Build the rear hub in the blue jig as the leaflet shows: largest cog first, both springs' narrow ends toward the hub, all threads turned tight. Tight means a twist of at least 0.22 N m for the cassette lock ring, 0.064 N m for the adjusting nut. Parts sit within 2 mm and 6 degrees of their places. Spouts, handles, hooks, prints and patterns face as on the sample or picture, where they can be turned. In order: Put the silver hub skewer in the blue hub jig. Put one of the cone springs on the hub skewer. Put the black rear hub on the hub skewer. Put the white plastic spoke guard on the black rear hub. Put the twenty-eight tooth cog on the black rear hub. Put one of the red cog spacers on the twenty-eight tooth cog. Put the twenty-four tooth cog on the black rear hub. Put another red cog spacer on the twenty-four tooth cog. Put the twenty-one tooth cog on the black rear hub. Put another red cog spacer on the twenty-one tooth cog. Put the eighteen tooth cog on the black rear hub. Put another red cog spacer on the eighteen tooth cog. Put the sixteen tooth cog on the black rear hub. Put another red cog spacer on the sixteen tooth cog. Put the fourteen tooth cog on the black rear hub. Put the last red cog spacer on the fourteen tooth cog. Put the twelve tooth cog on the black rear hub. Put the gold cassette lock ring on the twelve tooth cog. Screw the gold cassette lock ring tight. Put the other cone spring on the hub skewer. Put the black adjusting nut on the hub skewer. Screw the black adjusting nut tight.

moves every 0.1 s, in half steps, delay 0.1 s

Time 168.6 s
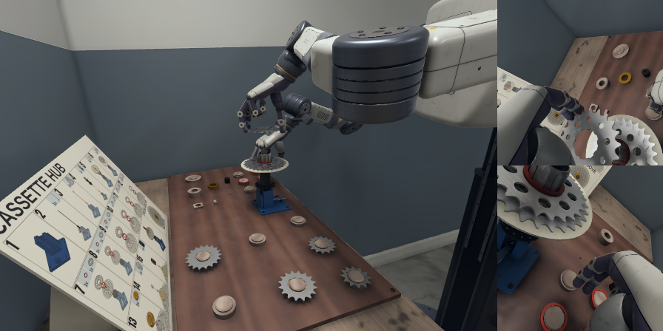C520 R515578453498600500405498469054t515512625i524582626m507582626r490541566l479539560e600552513 L510540421497600495594501466082t515502625i524405626m507405626r490457556l478459551e538504332

L503564503493500504500
L501534502
L500512500498500501500
L500502497
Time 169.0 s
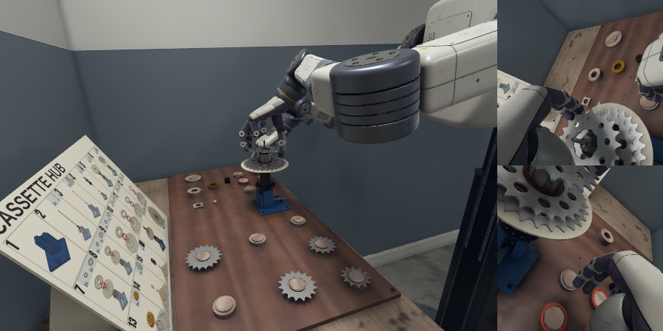C520 R515578453498600499405498469054t515512625i524582626m507582626r490541566l479539560e600552513 L510551421495599491594501465082t515502625i524405626m507405626r490457556l478459551e539511333

hold
hold
L500506503500498500500
L501510504
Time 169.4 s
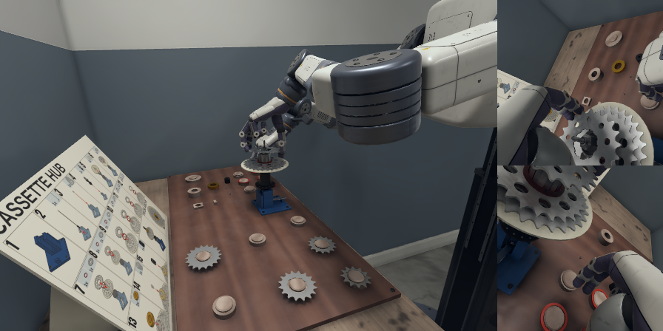C520 R515578453498600500405498469054t515512625i524582626m507582626r490541566l479539560e600552513 L510551421495599491594501465082t515502625i524405626m507405626r490457556l478459551e540511333

L500512503500498500500
L500508500500498500500
L499504498
L497502497
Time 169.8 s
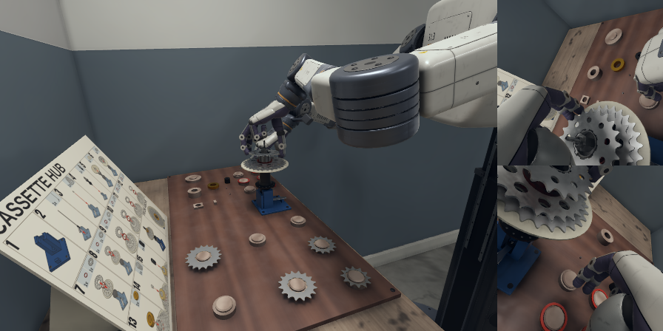C520 R515578453498600500405498469054t515512625i524582626m507582626r490541566l479539560e600552513 L510553421495599490594501467082t515502625i524405626m507405626r490457556l478459551e540512334

L497502497502500499500
L500500497503500500500
L502500499504500499500
hold
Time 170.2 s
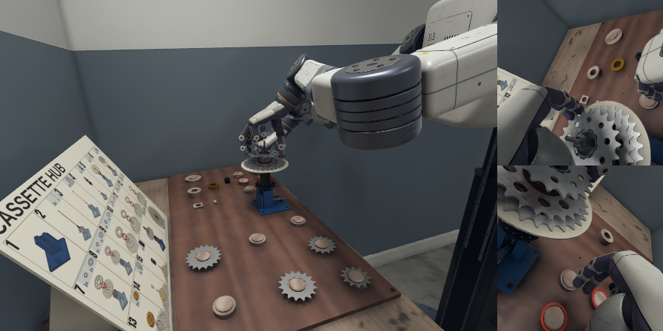C520 R515578453498600499405498469054t515512625i524582626m507582626r490541566l479539560e600552513 L510554421495600492594502467082t515502625i524405626m507405626r490457556l478459551e540513333

L499502498502500499500
L499500498503500500500
L500500500504500499500
L500500500
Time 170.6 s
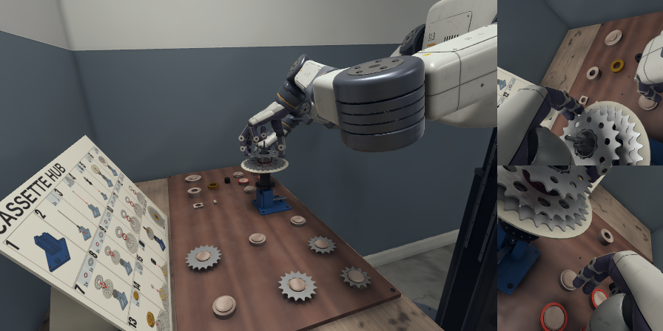C520 R515578453498600499405498469054t515512625i524582626m507582626r490541566l479539560e600552513 L510554421496600494594502467082t515502625i524405626m507405626r490457556l478459551e540513332

L500502500503500497500
hold
L502502499504500499500
L502502499
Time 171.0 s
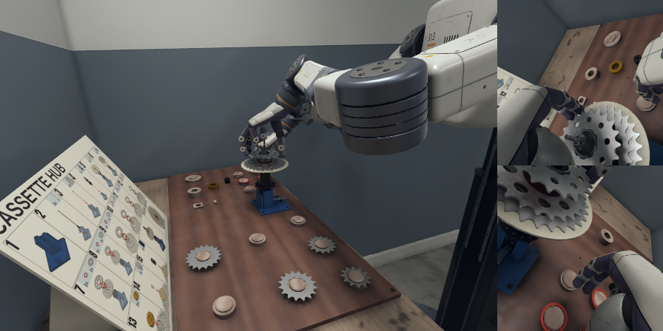C520 R515578453498600499405498469054t515512625i524582626m507582626r490541566l479539560e600552513 L510554421497600496594501467082t515502625i524405626m507405626r490457556l478459551e541514331

L500506497504500499500
L499510498504500499500
L500514500504500499500
L500514500504500499500
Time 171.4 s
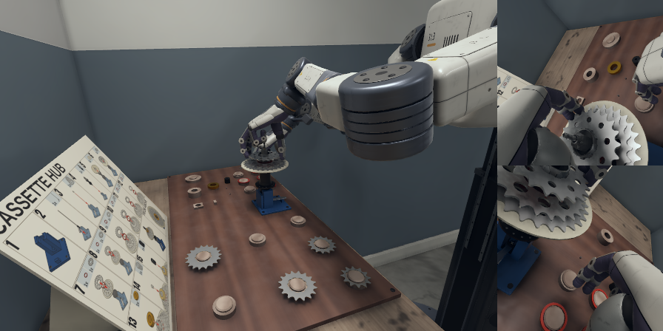C520 R515578453498600499405498469054t515512625i524582626m507582626r490541566l479539560e600552513 L510556421498600499594502467082t515502625i524405626m507405626r490457556l478459551e542515330

hold
hold
hold
R500502500500508500500 Lt500492501i500504501m500504500
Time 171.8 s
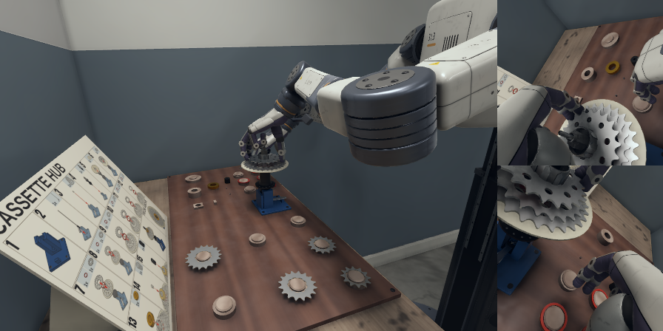C520 R515578453498600500405498469054t515512625i524582626m507582626r490541566l479539560e600552513 L510557421498600501594502467082t515502625i524405626m507405626r490457556l478459551e542516329

R500504500500516500500 Lt500501500i500501500m500501500
R500508500500526500500 Lt500502500i500498500m500498500
R500510500500534500500 Lt500504500i500496500m500496500
R502512499500538500500 Li500496500m500496500
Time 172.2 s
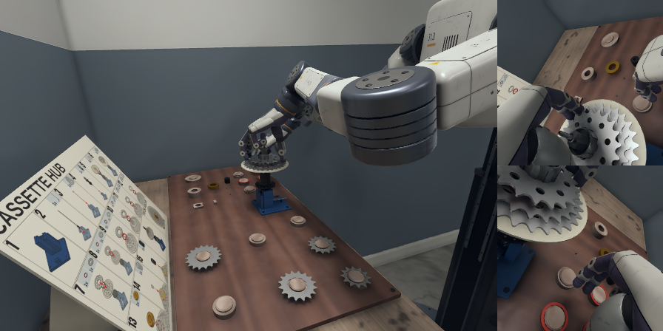C520 R515580453498600500402498482054t515512625i524582626m507582626r490541566l479539560e601554511 L510557421498600500594502467086t515504625i524403626m507403626r490457556l478459551e542516329

R502512499500540500500 L500498500i500497500m500495500r500501502l500501501
R500516500500540500500 L500482500t500501500i500498500r500502504l500501503
R500520500502538499500 L500460500t500502500i500498500r500503505l501502506
R499528498502528499500 L496432495500502500500r500501506
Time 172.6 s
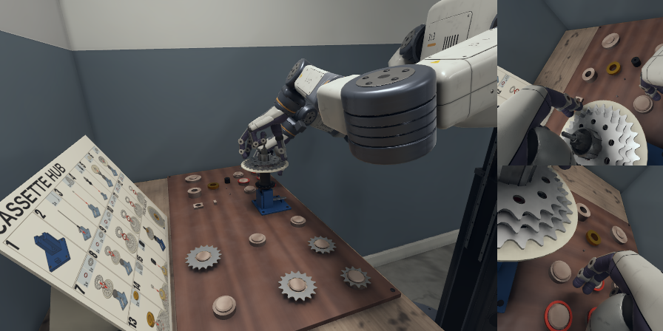C520 R515582453498600499400498510054t515512625i524582626m507582626r490541566l479539560e601559504 L510555421498600500594502467094t515507625i524398626m507398626r490458559l478460553e542516329

R500534500500518500500 L493424488500508500500t500501500
R500526500501508502500e505506496 L479460465500520500500t500501500r500499503l500500503
L468512446500534500500r500500502l500500502
R499500498 L458546431500540500500r500500502l500500502
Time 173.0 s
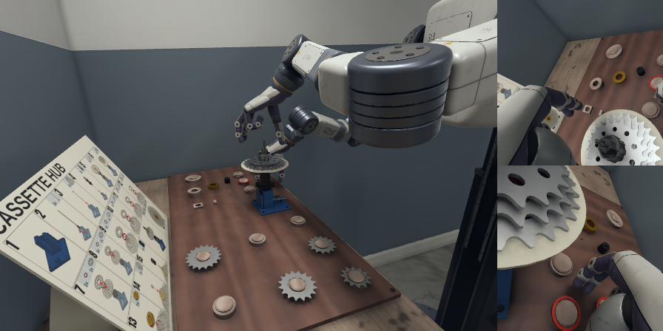C520 R515588453498600500402498521054t515512625i524582626m507582626r490541566l479539560e602561500 L507545417498600500591502458096t515509624i524398625m507398626r490459564l479461558e541510326

L455550431502542499500
L458550434502540499500r500501501e536500436
L458550434501542502500
L458550434501542502500
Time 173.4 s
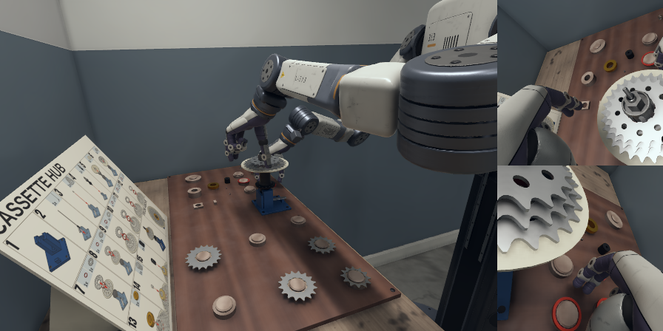C520 R515588453498600501402498521054t515512625i524582626m507582626r490541566l479539560e602561500 L499555403499600501575501434096t515509624i524398625m507398626r490460566l478461559e549512311

L456550432500542500500
L456550432500540500500
L456550432501542502500
L458550434501542502500
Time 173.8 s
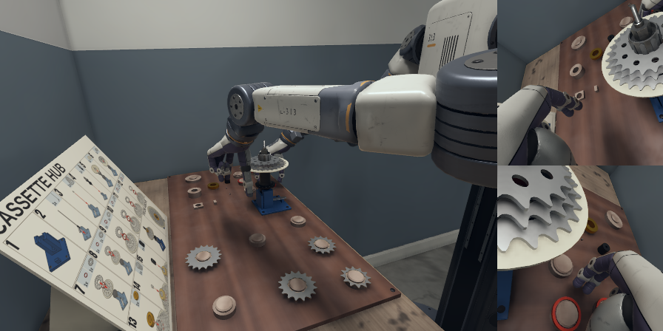C520 R515588453498600501402498521054t515512625i524582626m507582626r490541566l479539560e602561500 L490565389500600502553502415096t515509624i524398625m507398626r490460566l478461559e553513305

L459548435501542502500
L459550435500542500500
L459550435498542501500
L459552435498542501500
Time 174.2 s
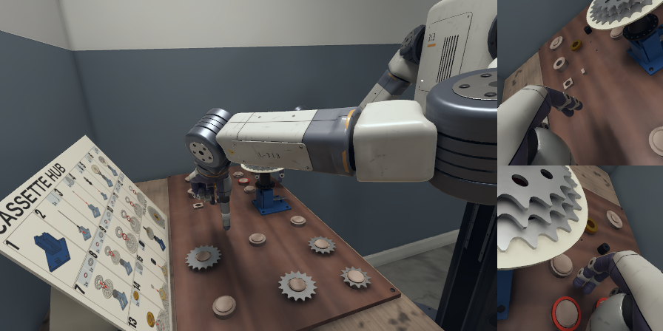C520 R515588453498600501402498521054t515512625i524582626m507582626r490541566l479539560e602561500 L481575376500600503527503404096t515509624i524398625m507398626r490460566l478461559e554517307

L460552437500540503500
L470554455501530502500
L483550473500518500500
L493532488
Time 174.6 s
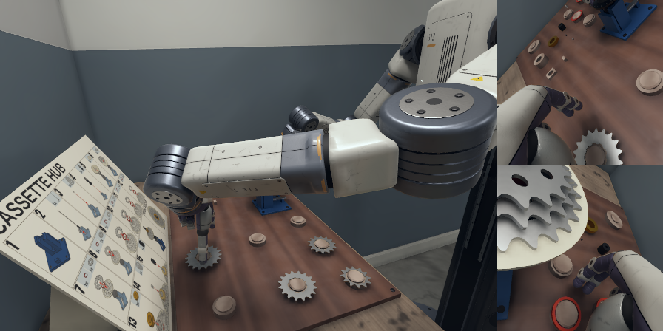C520 R515588453498600501402498521054t515512625i524582626m507582626r490541566l479539560e602561500 L474585366500600504504504400096t515509624i524398625m507398626r490460566l478461559e549521318

hold
hold
L502500499498500501500
hold
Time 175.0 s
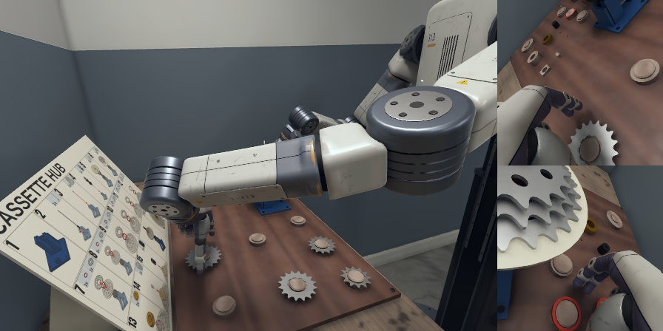C520 R515587453498600500402498521054t515512625i524582626m507582626r490541566l479539560e602561500 L474588365500600503502503400096t515509624i524398625m507398626r490460566l478461559e547522322

hold
R500510500 L500510500t500494501i500505500m500504500
R502520499 L500520500
R502524499 L498526501t500495500i500504500m500504500
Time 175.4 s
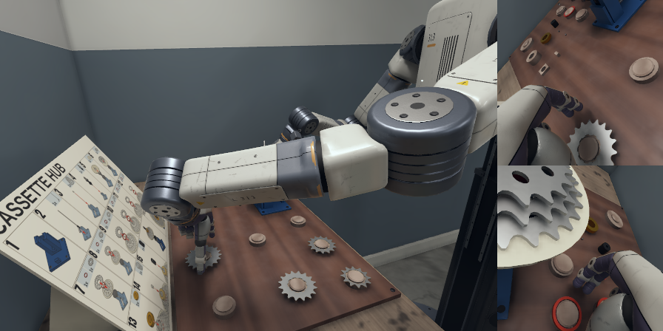C520 R515589453498600500402498521054t515512625i524582626m507582626r490541566l479539560e602561500 L474589365500600503502503400091t515506625i524401626m507400626r490460566l478461559e547523322

R500522500 L498522501t500498500i499500500m500501500
L498512501t500492501i499503501m500504500r500499498l500500499
L500504500498500501500t500497500i500502500m500501499r500499500l501500500
Lt500492501i500505501m500504500r500500498l501500499
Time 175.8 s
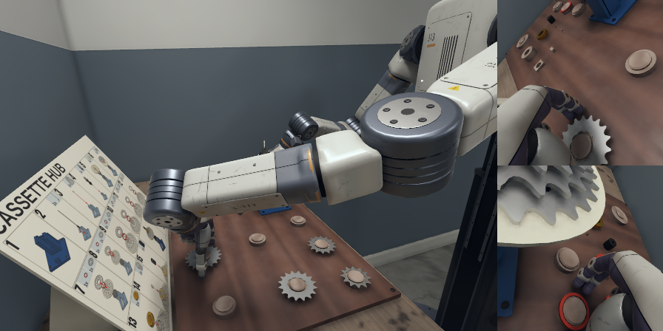C520 R515592453498600500402498521054t515512625i524582626m507582626r490541566l479539560e603562500 L474593365500600503502503400081t515500625i523404626m507404626r490460565l478461559e547524325

Lt500505499i500498499m500499500r500500501l500500501
hold
Li500497499l500500501
Rt500505500i500495500m500494500
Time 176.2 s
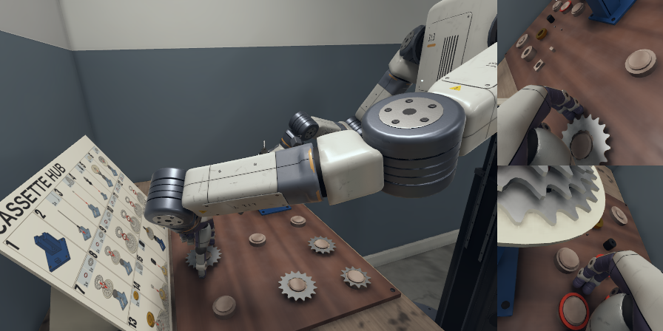C520 R515592453498600500402498521054t515512625i524582626m507582626r490541566l479539560e603562500 L474593365500600502502502400083t515502625i523403625m507403625r490459566l478461559e547524324

hold
Ri500495500m500494500
Rt500504500i500494500m500494500
Rt500505500i500494500m500494500
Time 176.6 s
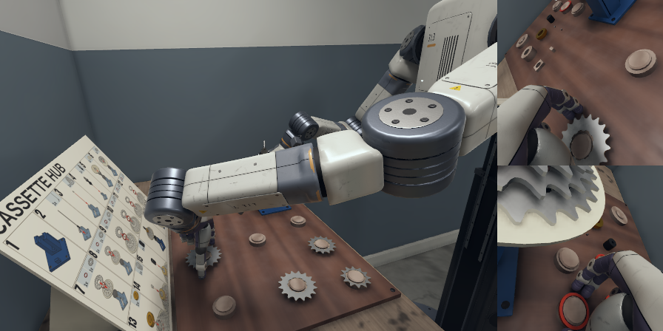C520 R515592453498600500402498521044t515517625i524576626m507575626r490541566l479539560e603562500 L474593365500600502502502400085t515503624i523403625m507403625r490459566l479461560e547524324

Ri500494500m500494500
Rt500500499i499494499m500499499
Rt500504499i499498499m500498499
Rt501507499m500498499r500500498l500500498
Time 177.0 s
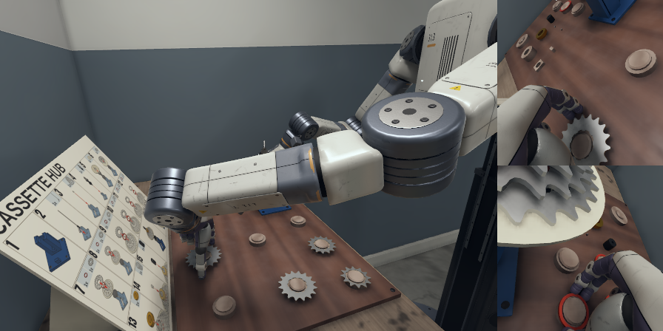C520 R515592453498600500402498521039t515518625i524570626m507572626r490541566l479539560e603562500 L474593365500600502502502400085t515503624i523403625m507403625r490459566l479461560e547524324

Rr500500497
Rt501506499i500498500l500500498
Rm500497499r500500498l500501498
hold
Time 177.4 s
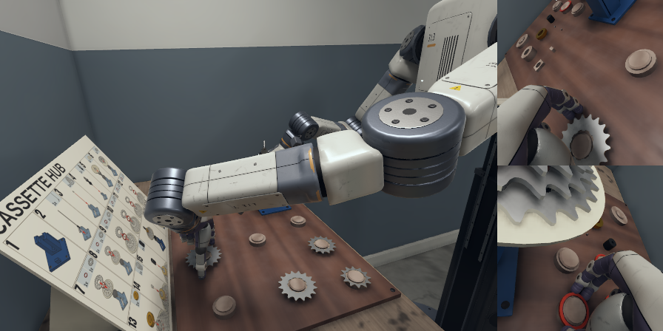C520 R515592453498600500402498521038t515519624i524572625m507572626r490540563l479539557e603562500 L474593365500600502502502400085t515503624i523403625m507403625r490459566l479461560e547524324

hold
R500492500
R500480500
R499456496500496500500
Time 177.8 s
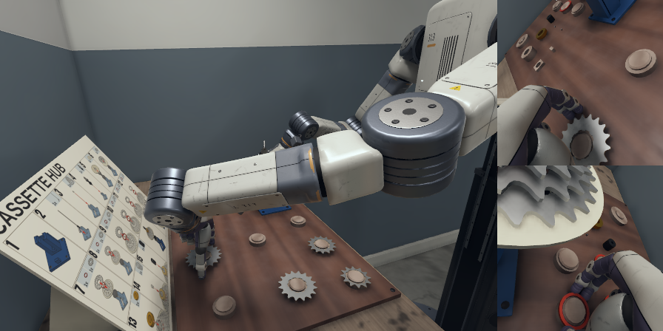C520 R515591453498600500402498521038t515519624i524571626m507572625r490541562l478540556e603562500 L474593365500600502502502400085t515503624i523403625m507403625r490459566l479461560e547524324

R498434494500490500500
R497412490500482500500
R497398487500476500500
R497388481499474498500t499505500r500501499e445462512
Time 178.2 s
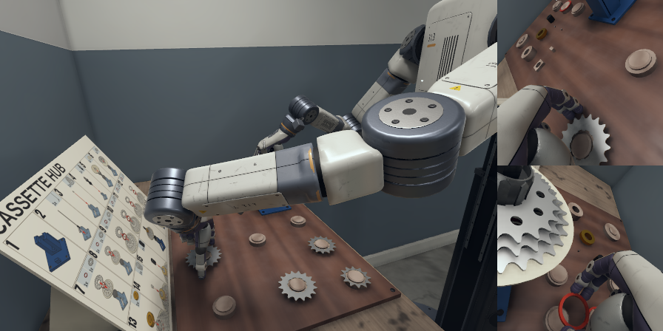C520 R515577452498600500401498512038t515519624i524571626m507572625r490541562l478540556e599560501 L474593365500600502502502400085t515503624i523403625m507403625r490459566l479461560e547524324

R496386480499472498500
R495392475500472500500
R494392468500470500500
R493402454500470500500
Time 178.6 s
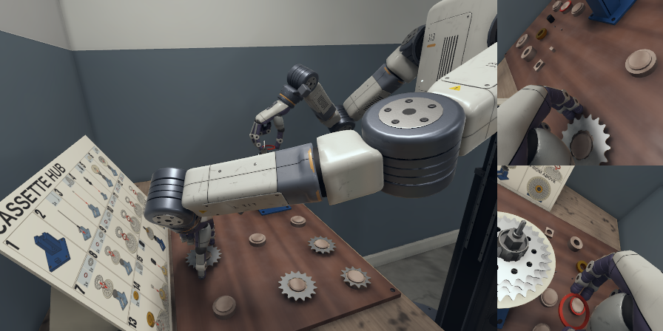C520 R514555447498600500400498493038t514519625i524571626m507572625r490541562l478540556e588552502 L474593365500600502502502400085t515503624i523403625m507403625r490459566l479461560e547524324

R488416439500468500500
R484448415500470500500
R483482402500472500500
R485520411500478500500
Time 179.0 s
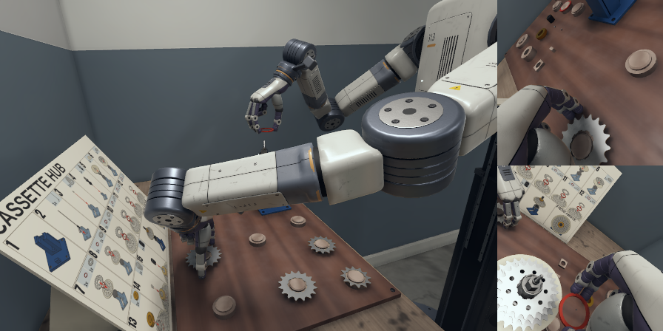C520 R512540433498600500404498471038t514519625i524571626m507572625r490541562l478540556e575544495 L474593365500600502502502400085t515503624i523403625m507403625r490459566l479461560e547524324

R488542432500484500500
R493554464t501505499 L500500500
R498550488
R500532500498500501500
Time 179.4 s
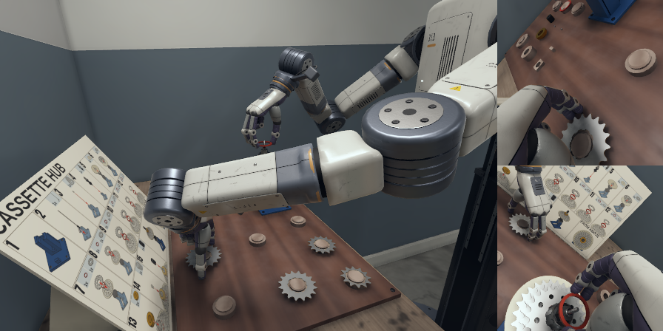C520 R510548421499600500407499462038t514519625i524571626m507572625r490541562l478540556e572545487 L474593365500600502502502400085t515503624i523403625m507403625r490459566l479461560e547524324

hold
hold
R500500500
hold
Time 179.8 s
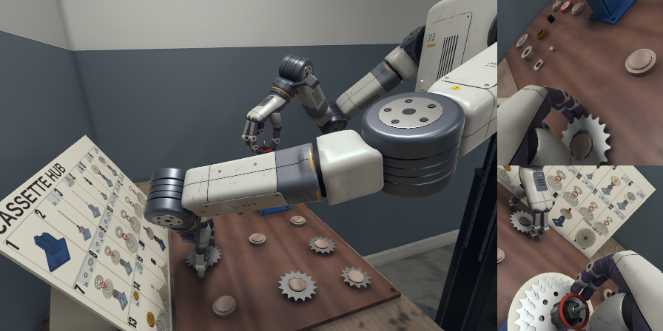C520 R510551421498600499407498462038t514519624i524571626m507572625r490541562l478540556e574547488 L474593365500600502502502400085t515503624i523403625m507403625r490459566l479461560e547524325

R500504500
R502510499499500498500
R502514499
R502512499499500498500
R500512500
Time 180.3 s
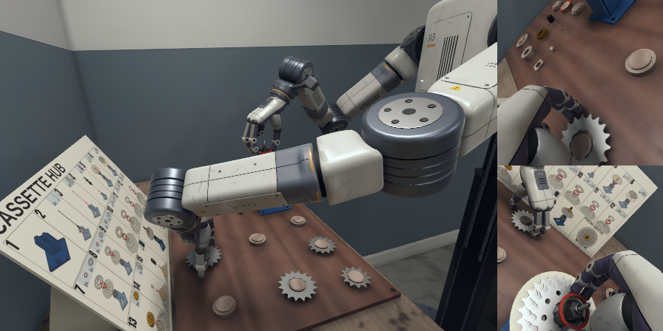C520 R510552421499600499407498462038t514519624i524571626m507572625r490541562l478540556e575548488 L474593365500600502502502400085t515503624i523403625m507403625r490459566l479461560e547524325

R500516500
R500516500
R500510500
hold
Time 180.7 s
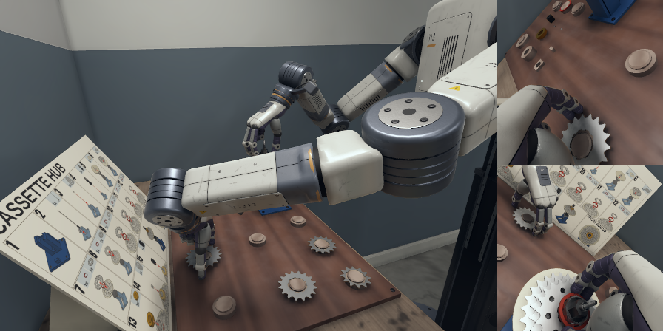C520 R510555421499600498407499462038t514519624i524571626m507572625r490541562l478540556e576549488 L474593365500600502502502400085t515503624i523403625m507403625r490459566l479461560e547524325

hold
hold
Rt501503500i500499500m500499500 Lt500495500i500506500m500505500
Rt500499500i500499500m500499500
Rt500498500i500502500m500502500 Lt500495500i500506500m500505500
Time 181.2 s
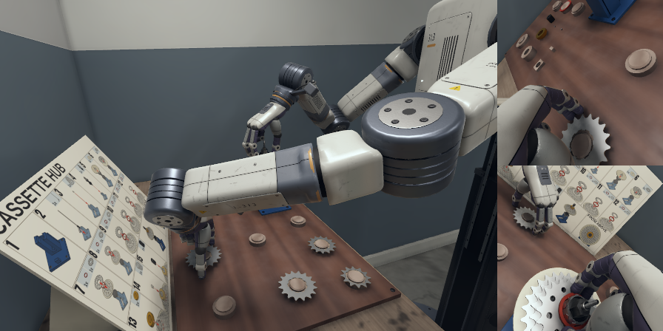C520 R510556421499600498407498462038t515518625i524571626m507572626r490541562l478540556e576549488 L474593365500600502502502400080t515501624i523406625m507406625r490459566l479461560e547524325

Rt500496500i500504500m500504500 Lt500495500i500506500m500505500
Rt500492500i500511500m500510500r500500501l500500501 Lt500495500i500506500m500505500
Rt500495500i500509500m500508500r500500502l500500502 Lt499500500i500501500m499500500
Ri500505500 Lt500495501i500501501m500501500
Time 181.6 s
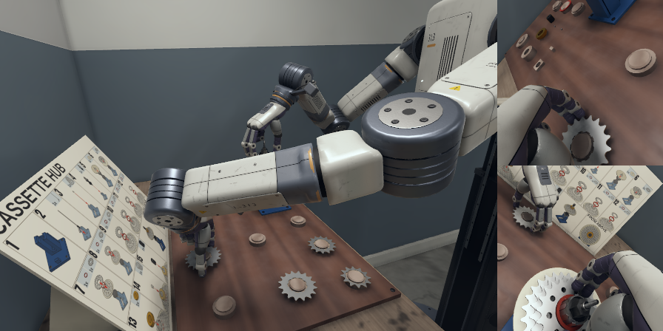C520 R510556421499600498407498462051t515513625i524579626m507579626r490541562l478540557e576549488 L474593365500600502502502400072t515498624i523412625m507410625r490459566l479461560e547524325

Rr500500502 Lt500490501i500503501m500503500r500500498l500500498
Rl501500501 Lt501486500i500506500m500506499r500500497l501500497
Rt500501500r500500502 Lt500488500
Rr500499501 Li499506500r500500497l501499497
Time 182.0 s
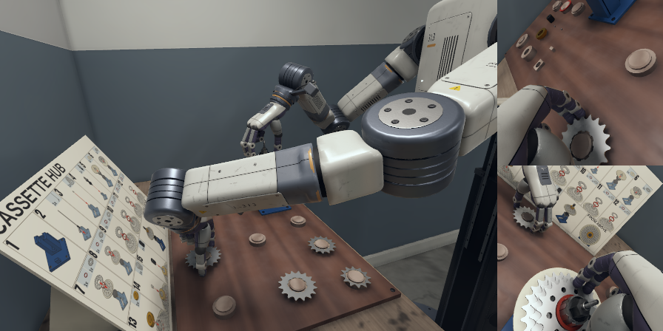C520 R510556421499600498407498462055t514512624i524581626m507582626r490541564l479540558e576549488 L474593365500600502502502400070t515495625i524412626m506410625r490459563l479461557e547524325

Rr500499501l500499501 Lm500506500r500500497
Rr500499501 Ll500500498
Lr500500497l500500498
R500490500
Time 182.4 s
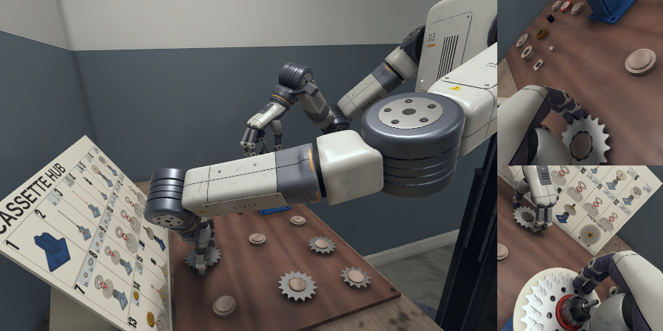C520 R510556421499600498407498462054t515512624i524581626m507582626r490540566l478539559e576549488 L474593365500600502502502400070t515495625i523412626m506410625r490460560l479460555e547524325

R500472500 Lr500499497l500499498
R498448504500498500500
R493426514500496500500
R484442540500488500500 Lr499499498l500499499
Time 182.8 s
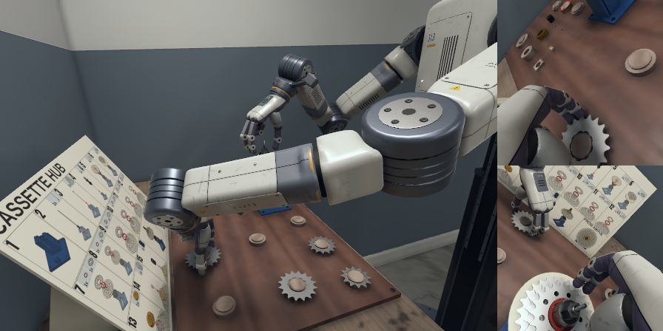C520 R510549422499600498408498462054t515512624i524581626m507582626r490540566l478539560e574547488 L474593365500600502502502400070t515495625i523412626m506410625r490459557l479459552e547524325

R472490570500476500500
R465542592500470500500
R464566598500466500500
R465574592500466500500
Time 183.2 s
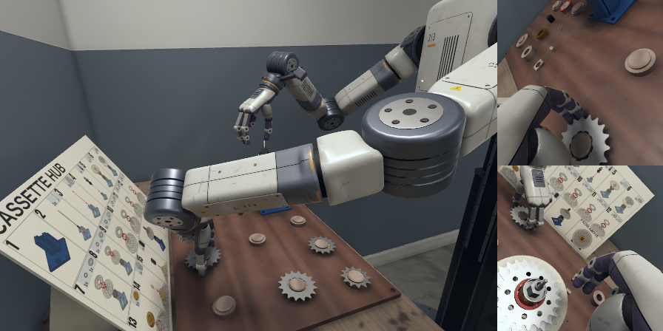C520 R504549436499600499415498447054t515512624i524581626m507582626r490540566l478539560e575543496 L474593365500600502502502400070t515495625i523412626m506410625r490458556l478458552e547524325

R467580582500466500500
R469586575501466502500
R472590573501466502500
R472594570501468502500
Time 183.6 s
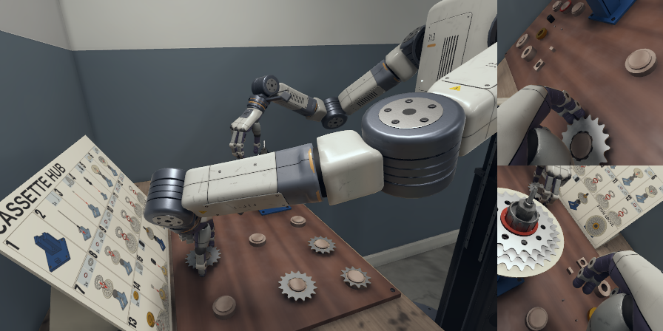C520 R498565452499600499430499428054t515512624i524581626m507582626r490540566l478539560e581544505 L474593365500600502502502400070t515495625i523412626m506410625r490458556l478458552e547524325

R474594563498470501500
R481586549500476500500
R489572530501484502500
R496548511501492502500
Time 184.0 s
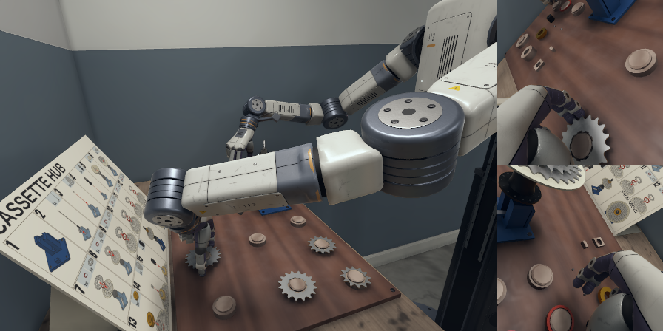C520 R493583464500600498445499417054t515512624i524581626m507582626r490540566l478539560e582544506 L474593365500600502502502400070t515495625i523412626m506410625r490458556l478458552e547524325

R500524503
hold
hold
hold
R500508500
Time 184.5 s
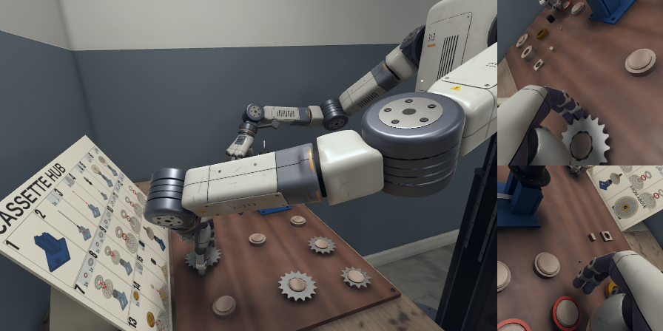C520 R493588465499600499447498415054t515512624i524581626m507582626r490540566l478539560e582545505 L474593365500600502502502400070t515495625i523412626m506410625r490458556l478458551e547524325

R500518500 L500498500
R502524499 L500490500
R500520500 L501476502
R500512500 L510456515500496500500e510482463
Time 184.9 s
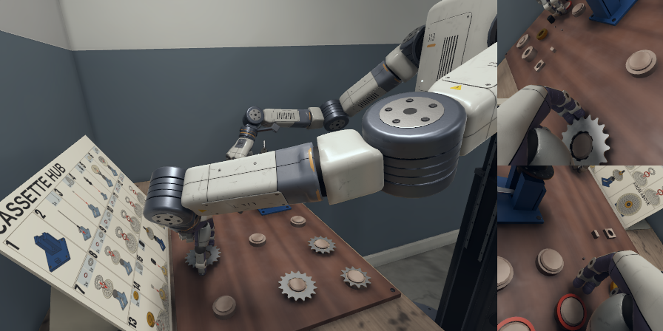C520 R493591465499600499447499415054t515512624i524581626m507582626r490540566l478539560e583546504 L474592365500600502502502400070t515495625i523412626m506410625r490458556l478458552e547524324

L523438533501490502500e518476441
L535424551501486502500
L544418562501484502500
L545412569501484502500
